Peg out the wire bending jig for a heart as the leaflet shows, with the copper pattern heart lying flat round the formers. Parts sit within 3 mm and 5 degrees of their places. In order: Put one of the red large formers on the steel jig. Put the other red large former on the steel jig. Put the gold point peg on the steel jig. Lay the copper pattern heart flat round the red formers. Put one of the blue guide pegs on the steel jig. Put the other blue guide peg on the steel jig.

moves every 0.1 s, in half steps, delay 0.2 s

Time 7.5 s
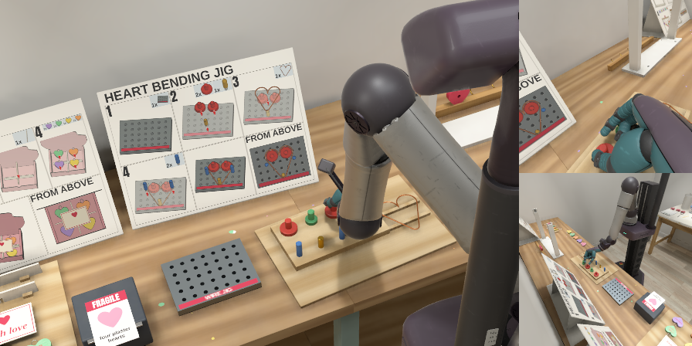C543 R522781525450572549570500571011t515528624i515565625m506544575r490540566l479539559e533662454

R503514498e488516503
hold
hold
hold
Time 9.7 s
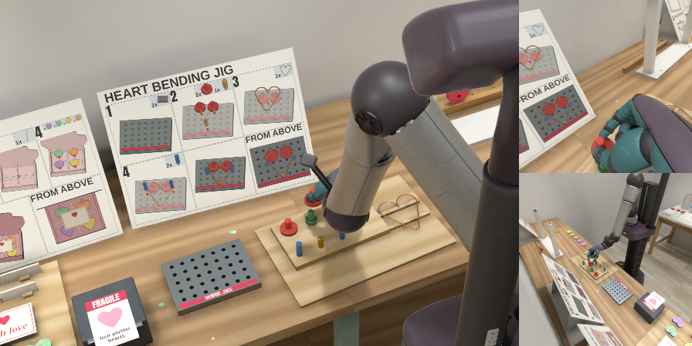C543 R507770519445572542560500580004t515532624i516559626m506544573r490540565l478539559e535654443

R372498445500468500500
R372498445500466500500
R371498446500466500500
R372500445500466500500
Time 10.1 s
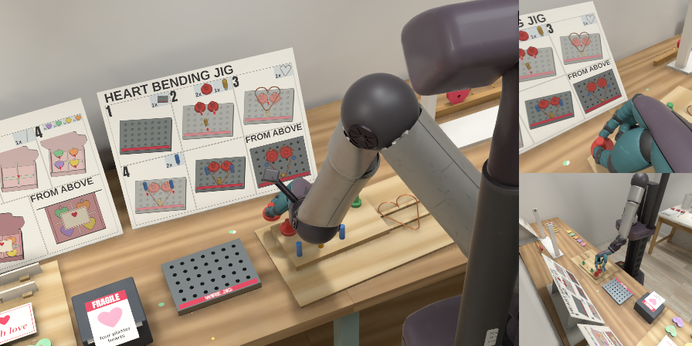C543 R486769510438572532545500589004t515532624i516559626m506544573r490540565l478539559e531655438

R373502447501468502500
R383512451501470502500e464532486
R398526458501474502500
R422540467500480500500
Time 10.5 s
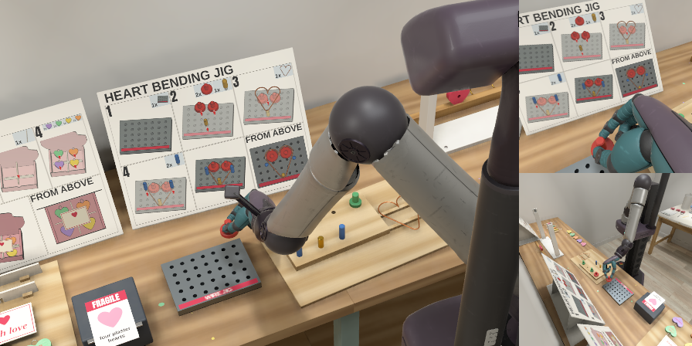C543 R465770500433572520528500596004t515532624i516559626m506544573r490540565l478539559e526659436

R452548477500486500500
R474548487
R491538493
R499526498t501502500
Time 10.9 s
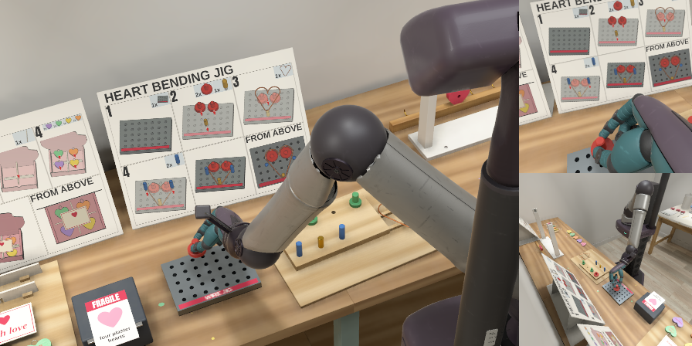C543 R453776495432572512517500598004t515532624i516559626m506544573r490540565l478539559e521666436

hold
hold
Rt500501500
hold
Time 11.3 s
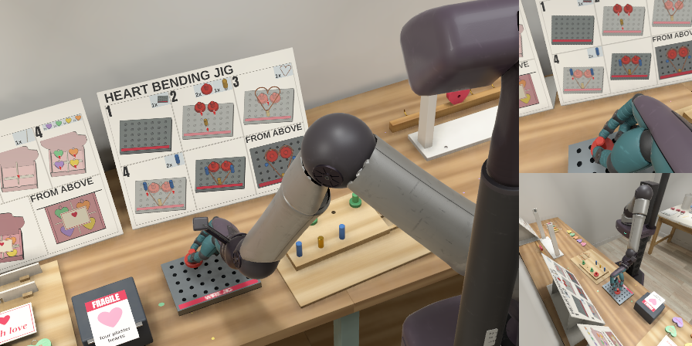C543 R452781495432572512516500599004t515533624i516559626m506544573r490540565l478539559e519669438

hold
R503502498
R503504498
R503508498
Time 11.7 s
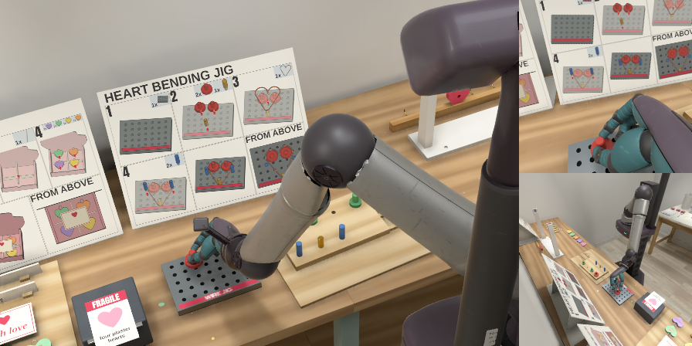C543 R452781495432572512516500599005t515532625i516559626m506544573r490540565l478539559e519669438

R502510499
R501510497
R501512497
R503514498
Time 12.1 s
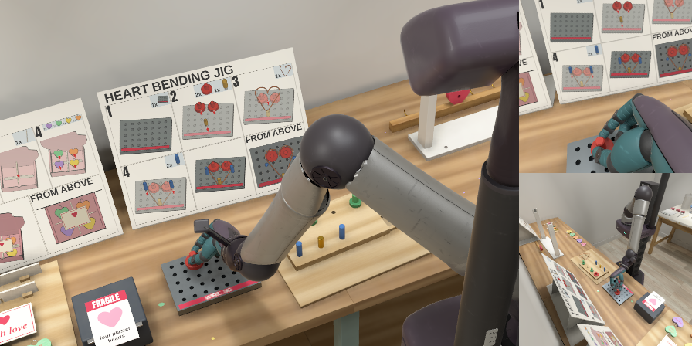C543 R452783495432572512517500599005t515532625i516559626m506544573r490540565l478539559e518670438

R503514498
R502510499
R502506499
hold
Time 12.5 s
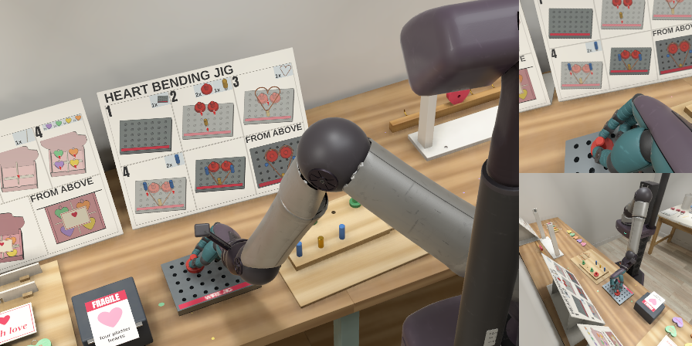C543 R452785495432572512517500599005t515532625i516559626m506544573r490540565l478539559e517672439

hold
hold
hold
R502494499t500501500
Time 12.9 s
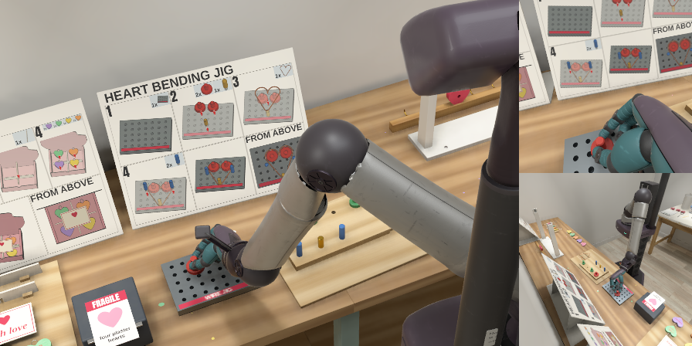C543 R452786495432572512516500599005t515532625i516559626m506544573r490540565l478539559e517672439

R502484499t500499500i500501500
R504472500498502501500t500497500i500504500
R522456506497506506500t500495500i499506500
R542446512497512511500
R570452524502522515500t500498500m500500501r500500501l500500501
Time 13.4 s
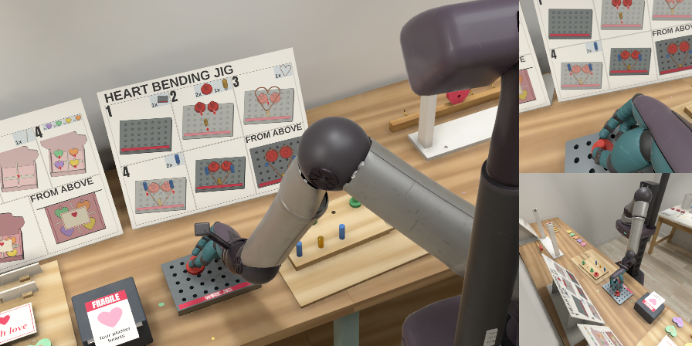C543 R452782495431571512517500598009t515530625i516562626m506544573r490540565l478539559e519669439

R590466530510530517500i500501500
R603482537514538515500t500501500
R607492536514542512500e495506499
R608496538512546509500e492506495
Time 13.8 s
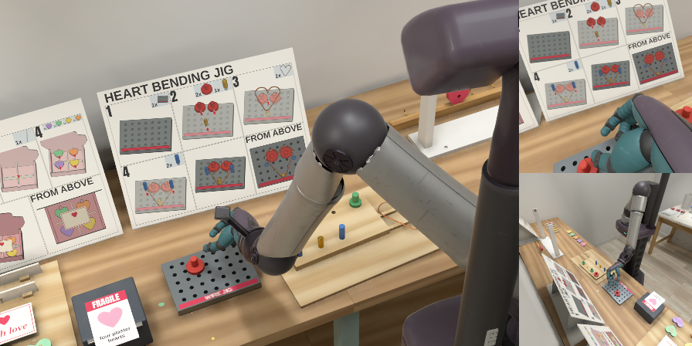C543 R465776500428565524531500595012t515528625i515565626m506544574r490540566l478539559e523664440

R608498538506546503500e496504498
R608500541496542493500
R603502541486534485500
R596508541479524480500
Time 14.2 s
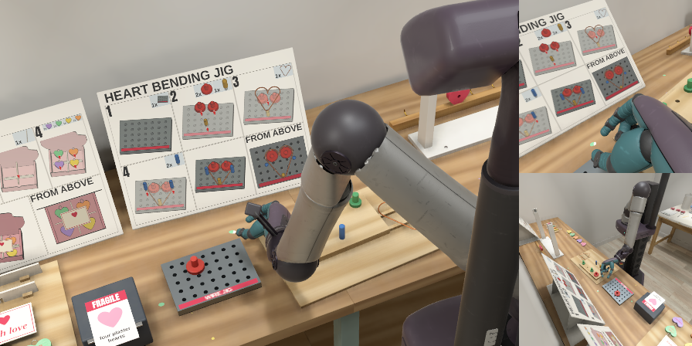C543 R482776507435562544554497584011t515528625i515565626m506544574r490540566l478539559e523664440

R584516536476516479500
R562530526481510483500
R539542514487506489500
R519542505
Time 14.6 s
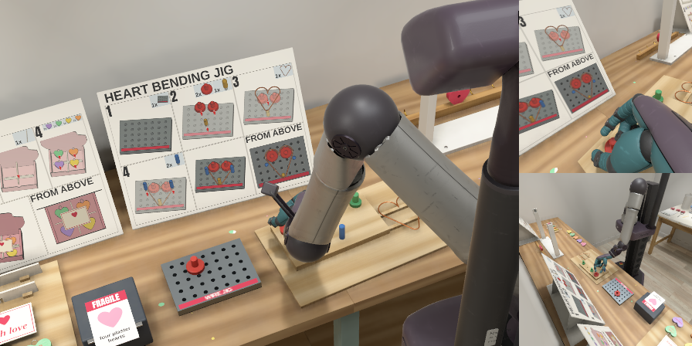C543 R496778514447573543563500578011t515528625i515565626m506544574r490540566l478539559e528661444

R508532502
R504518500
hold
hold
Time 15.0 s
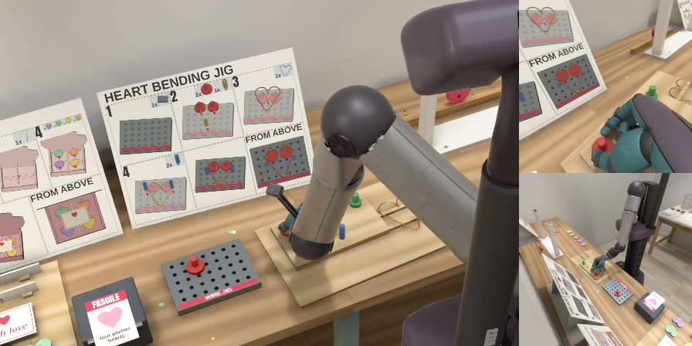C543 R499785515449576542564500577011t515528625i515565626m506544574r490540566l478539559e526665447

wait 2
Rt500506500i501494500
hold
Rt500506500i500494500
Rt500506500i500494500
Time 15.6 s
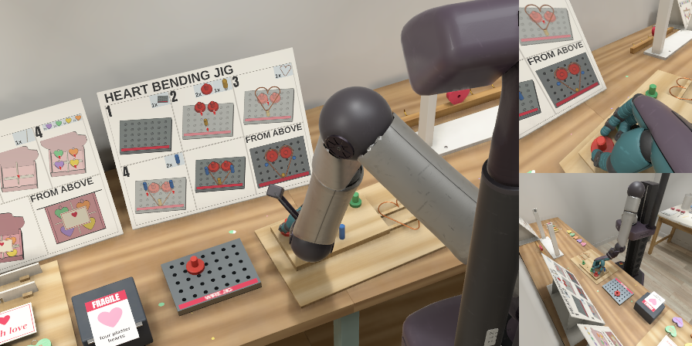C543 R499785515449576542564500577007t515531625i516562626m506544574r490540566l478539559e526665447

Rt500502499i500498499
Rm500500499r500500499l501500499
R502494499
R502484499
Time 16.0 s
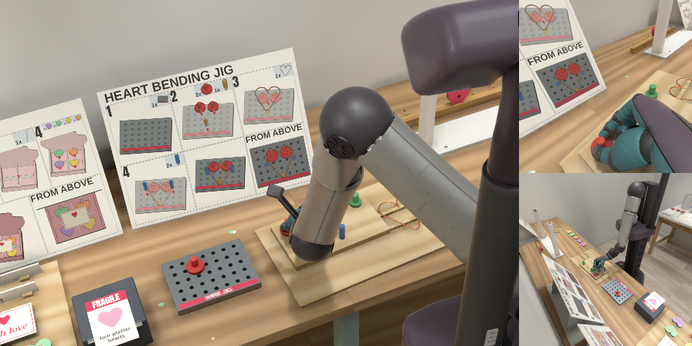C543 R499785515449576542564500577004t515533625i516559626m506544574r490540566l478539559e526665447

R498466497500498500500
R492446495500496500500
R470438485500490500500
R440446473500480500500e516466465
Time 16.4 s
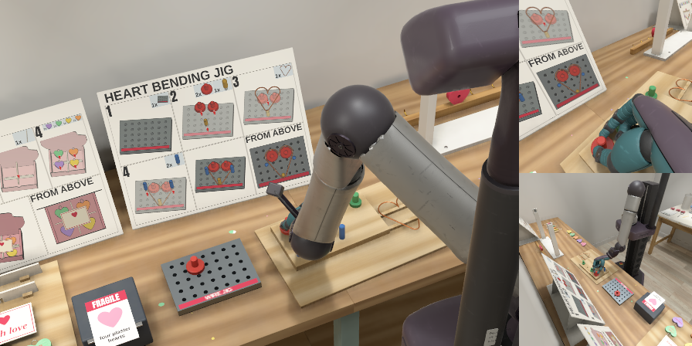C543 R498782515449576541564500577004t515533624i516560625m506544573r490540565l479539559e528662446

R412462461500468500500
R394478454500462500500
R391490453500460500500
R390498451500462500500
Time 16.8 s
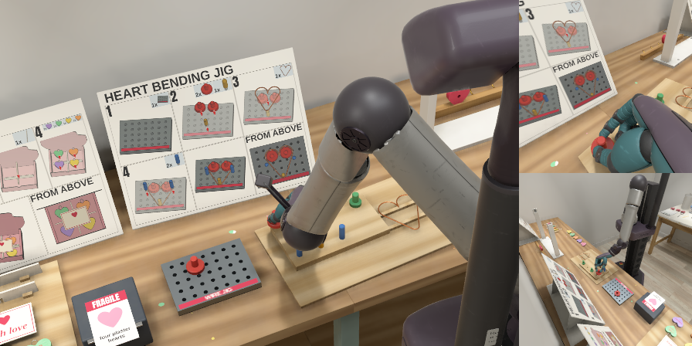C543 R488774510445576535554500584004t515533624i516560625m506544573r490540565l479539558e530658441

R399506455501464502500
R411514460501468502500
R430524467500474500500
R452532477500482500500
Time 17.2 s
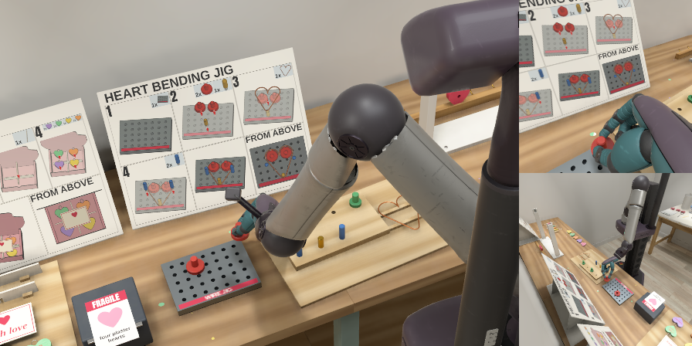C543 R472774503440576524538500593004t515533624i516560625m506544573r490540565l479539558e528659440

R470534485
R486528492501494502500
R495518496
hold
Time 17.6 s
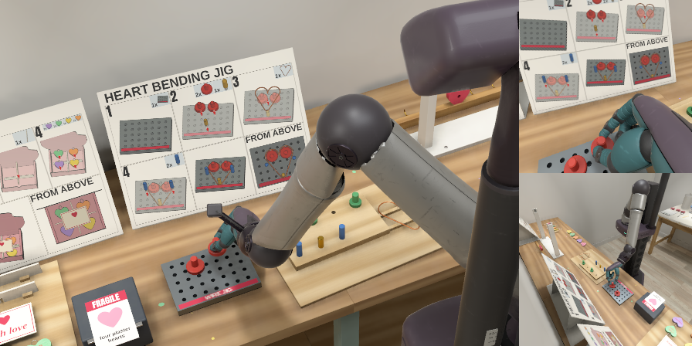C543 R462780498437576517526500597004t515533624i516560625m506544573r490540565l479539558e523665441

hold
hold
R502500499
hold
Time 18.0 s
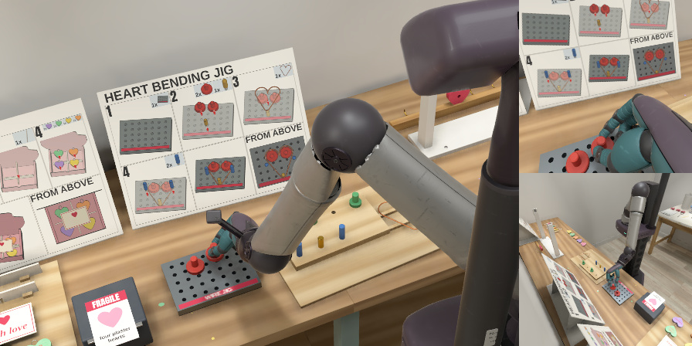C543 R462781498437576516525500597004t515533624i516560625m506544573r490540565l479539558e523666442

hold
R503500498
R503504498
R503506498
R502508499
R502510499
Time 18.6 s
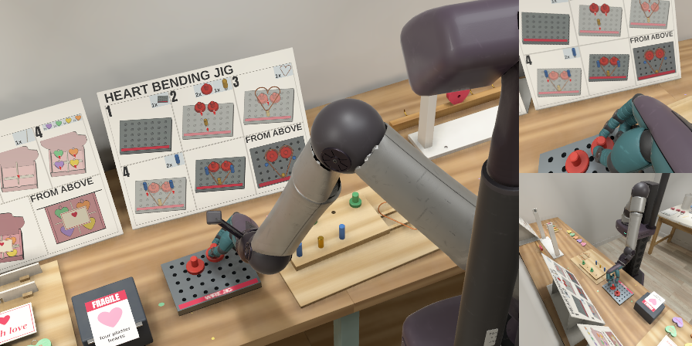C543 R462782498437576516525500597004t515533624i516560625m506544573r490540565l479539558e523666442

R502512499
R502514499
R502514499
R502510499
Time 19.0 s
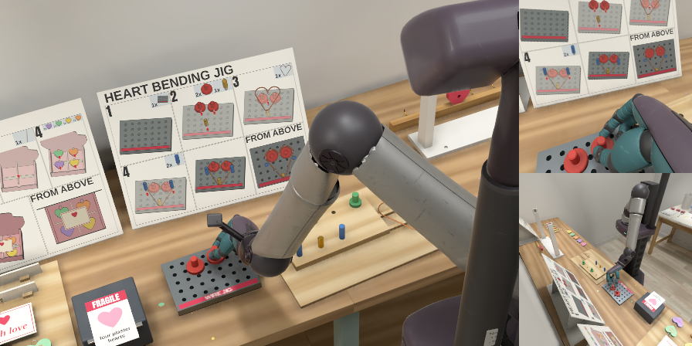C543 R462784498437576516525500597004t515533624i516560625m506544573r490540565l479539558e522668443

R502506499
hold
hold
hold
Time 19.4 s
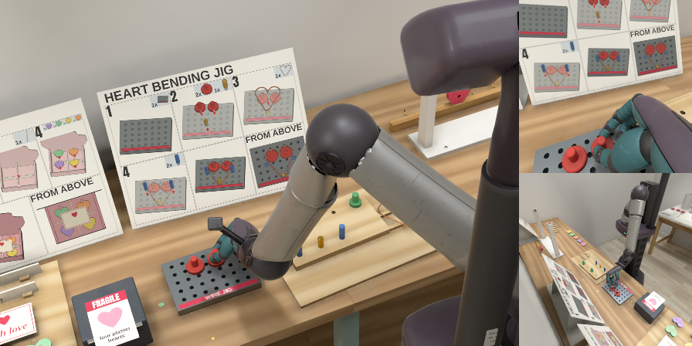C543 R462786498437576516525500597004t515533624i516560625m506544573r490540565l479539558e521669443

Rt499501500
R503494498t500501500i500499500
R503484498t500499500i500501500
R505472497500502500500t500497500i499503500
R522458498501508506500t500495500i499505500e516470484
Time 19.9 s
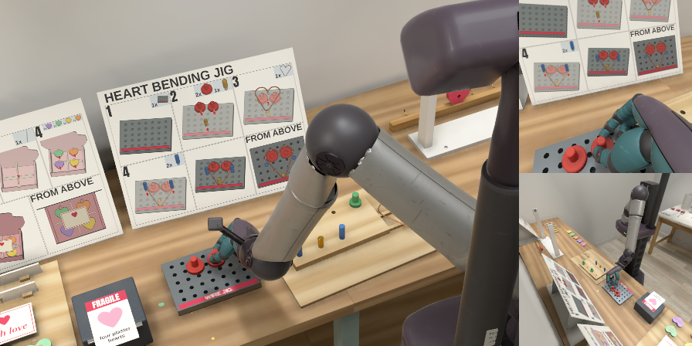C543 R462786498437576516525500597005t515533625i516560626m506544573r490540565l479539558e521669443

R544452500503516512500
R569458499504526519500i500503500m500500501r500500501l500500501
R586470500508534521500
R595484500509540520500
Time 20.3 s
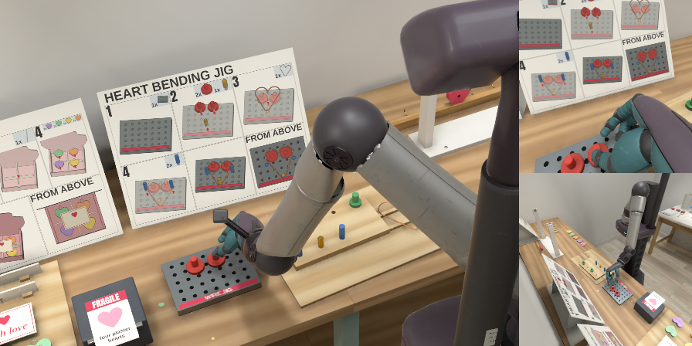C543 R467779499434572522532501595011t515528625i515564625m506544573r490540565l479539559e525663441

R599494499510544517500
R599498499510548513500
R599500499508548509500
R599500502506550506500
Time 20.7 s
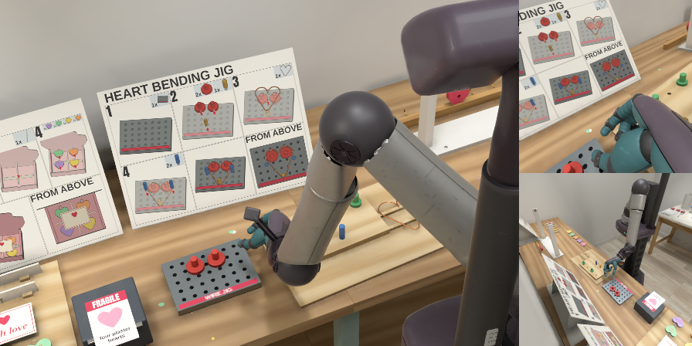C543 R482777500435564540553501585012t515528625i515565625m506544574r490540566l479539559e525662441

R599500502501550502500
R597500503492548495500
R594502502487544489500e518484508
R586508505480536486500e522484513
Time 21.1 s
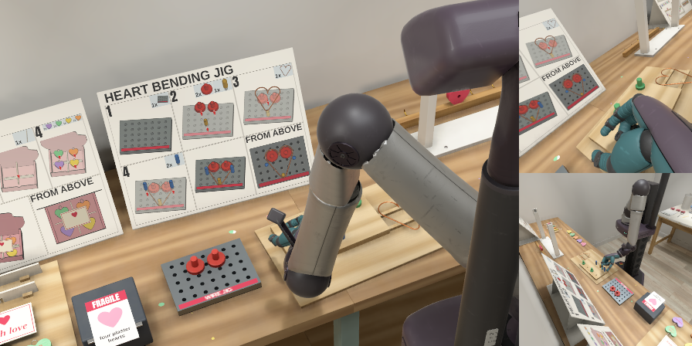C543 R496777501445562556572501570012t515528625i515565625m506544574r490540566l479539559e525663440

R575518505479528484500e518490519
R556532504483520487500
R538542501488512491500
R521540499
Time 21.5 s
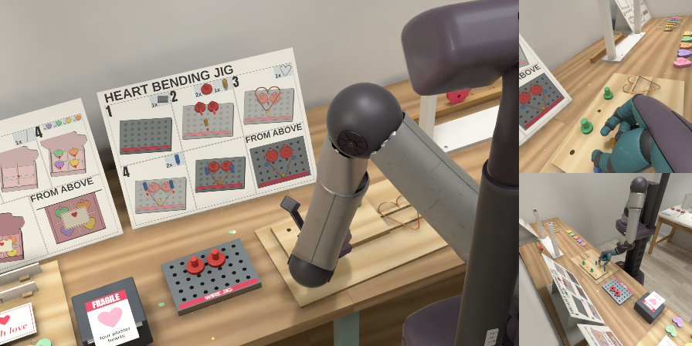C543 R512780502463572559585500553012t515528625i515565625m506544574r490540566l479539559e528660443

R512532500
R504518500
hold
R502502499
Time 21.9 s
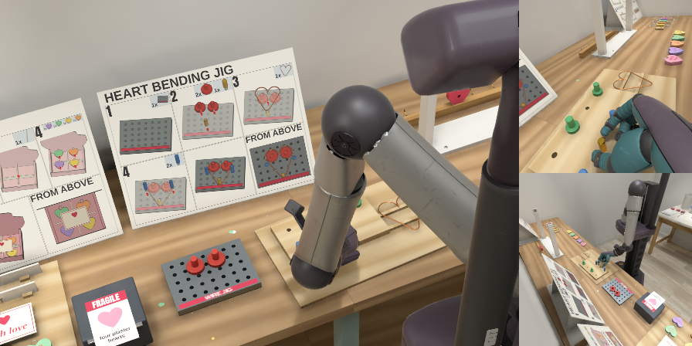C543 R514786502466574558586500551012t515528625i515565625m506544574r490540566l479539559e526664446

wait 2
Rt500507500i500495500
hold
Rt500507500i500495500
Rt500506500i500495500
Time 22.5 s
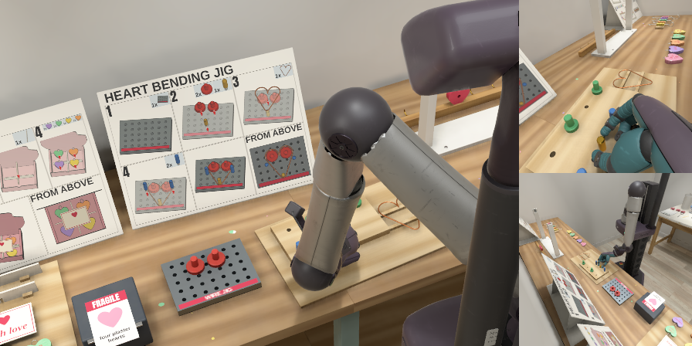C543 R514786502466574558586500551008t515531625i515563626m506544574r490540566l479539559e526665446

Rt500504500i501495500
Rt500502499i500498499
R502492499m500499499r500500499l500500499
R502482499
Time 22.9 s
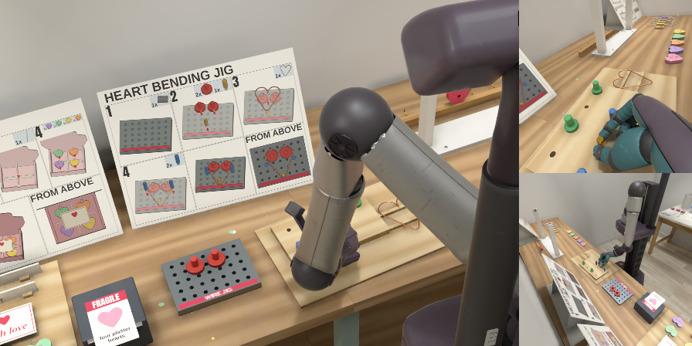C543 R514786502466574558586500551002t515535625i516559626m506544574r490540566l479539559e526665446

R501460497
R497432495500498500500m500500499
R479422489500488500500
R454428481500474500500
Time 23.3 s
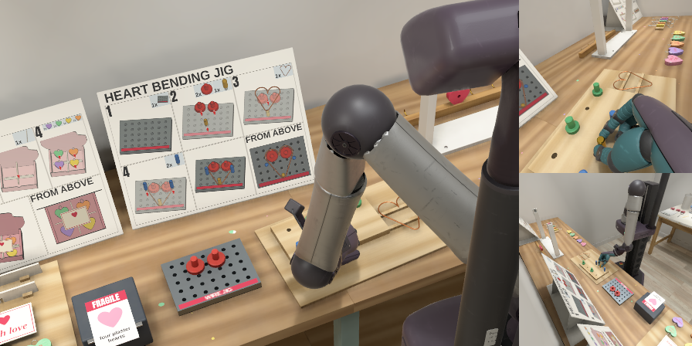C543 R514783502466574558586500551002t515535625i516559625m506543573r490540565l479539559e529660445

R433448472500462500500
R420468466500454500500
R414482465500452500500
R414490465500450500500
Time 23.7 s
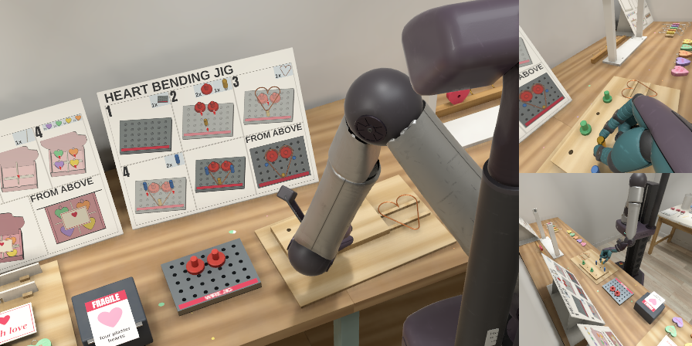C543 R506772499458574552578500563002t515535625i516559625m506544573r490540565l479539558e535653440

R412494466500450500500
R412496466501450502500e492502486
R411498464501450502500
R411500464500450500500
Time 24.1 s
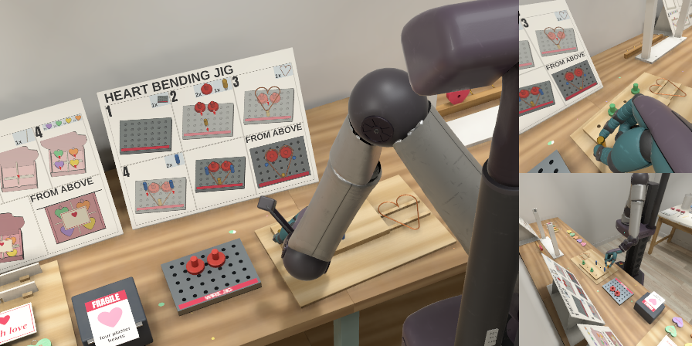C543 R491771493446575539558500581002t515535625i516559625m506544573r490540565l479539558e535652438

R412502466500450500500
R415506467500452500500
R419516469500454500500
R426528469500458500500
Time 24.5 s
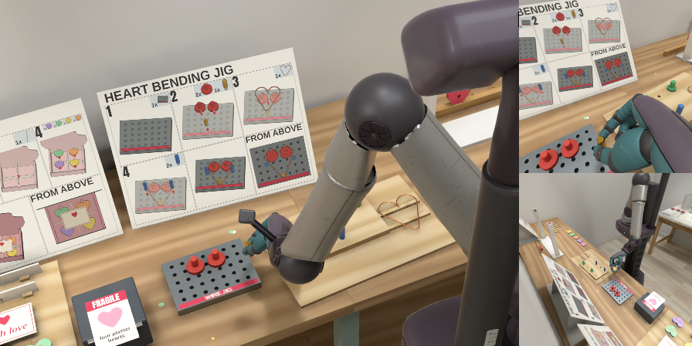C543 R476771487437575522533500594002t515535625i516559625m506544573r490540565l479539558e533654438

R440540477501466502500
R463550485499478503500
R481548491499488503500
R492540495
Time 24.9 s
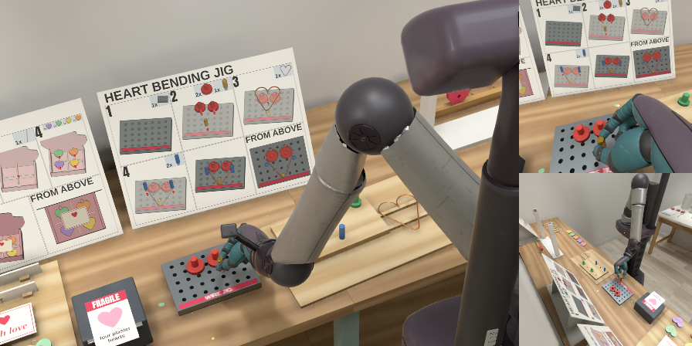C543 R465776482434575508512500599002t515535625i516559625m506544573r490540565l479539558e529659442

R498526497500498500500
hold
hold
hold
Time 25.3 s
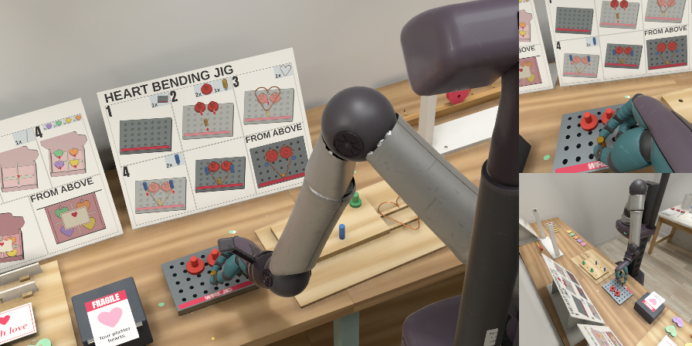C543 R463782481433574505508500600002t515535625i516559625m506544573r490540565l479539558e526663444

hold
R502500499
R502502499
R502506499
R502508499
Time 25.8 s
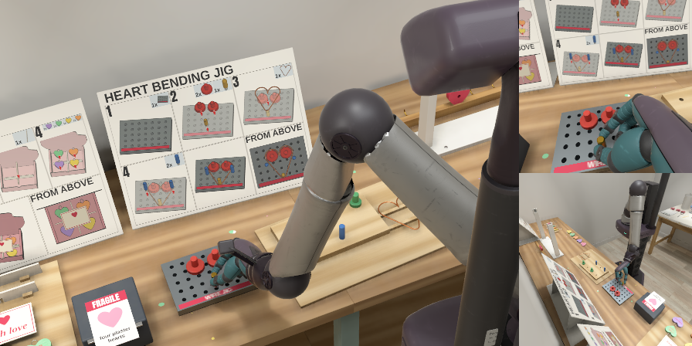C543 R463783481434575505508500600002t515535625i516559625m506544573r490540565l479539558e526664444

R502510499
R502512499
R502512499
R502514499
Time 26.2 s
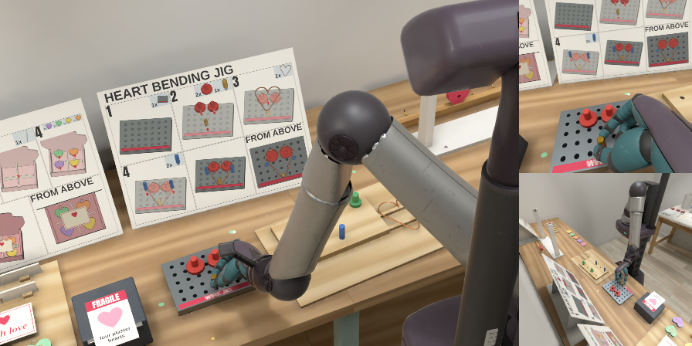C543 R463785481434575505508500600002t515535625i516559625m506544573r490540565l479539558e525665445

R502510499
R502508499
hold
hold
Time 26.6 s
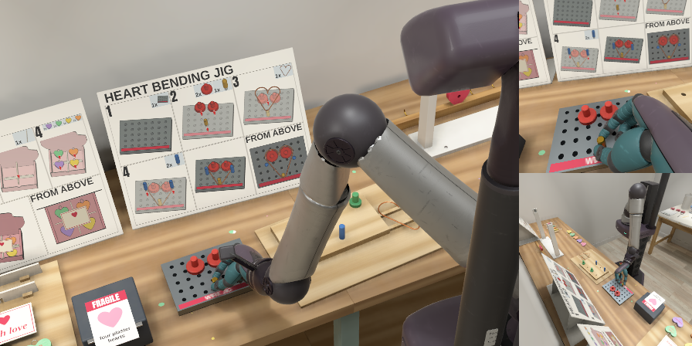C543 R463787481434575505508500600002t515535625i516559625m506544573r490540565l479539558e524667446

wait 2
R503496498t501501500i500499500
R503494498t499500500i500500501
R502484499t500498500i500502500
R504474500500498500500t500496500i500504500
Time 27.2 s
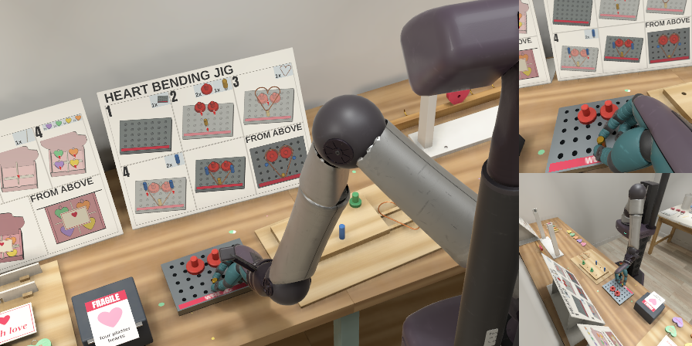C543 R463787481434575505508500600002t515535625i515560626m506544573r490540565l479539558e523667446

R520460507501496495500t500489500i499510499m500500501
R544452516501494490500t500479500i499521500r500500501l500500501
R576456530503490482500t500470500i499530500m500500501
R601466540505486476500t501465498i500531499
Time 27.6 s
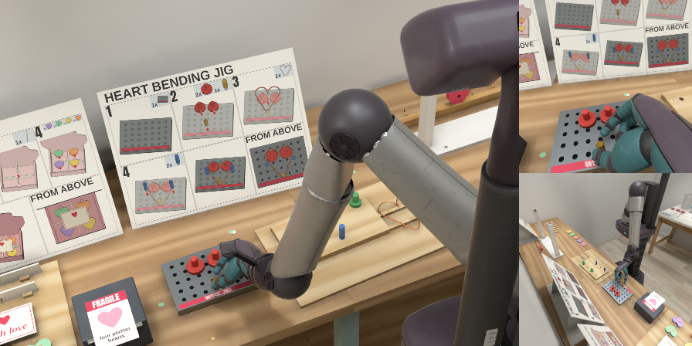C543 R465782482435576505507500600019t514523625i515571626m506544573r490540565l479539559e527662445

R617480549504484472500i501523498m500500501
R624490552505482469500t501486498i501513498
R626494551505482469500t500495499
R626496551505482469500
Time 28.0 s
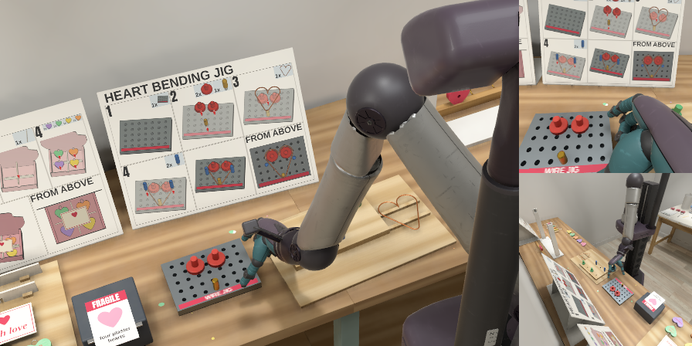C543 R482778489446584502498497600070t515489623i515605624m506543574r490540566l479539559e537654447

R626496551505482469500e555474519
R626496551505482469500
R626498551505482469500
R626498551505482469500
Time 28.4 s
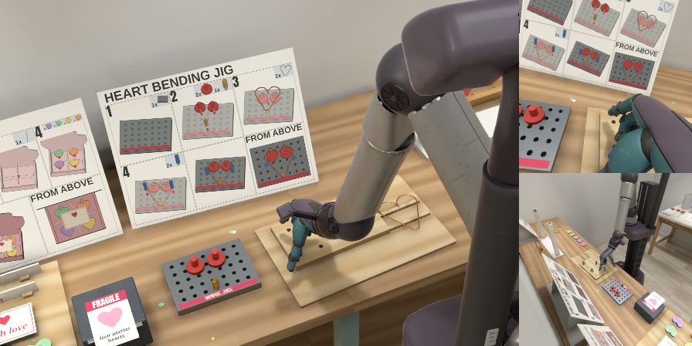C543 R502778498461592500487495599071t515488623i515604624m506543574r490540566l479539559e547650451

R626498551505482469500
R626496551505484469500
R627496550505484469500
R626498551505482469500
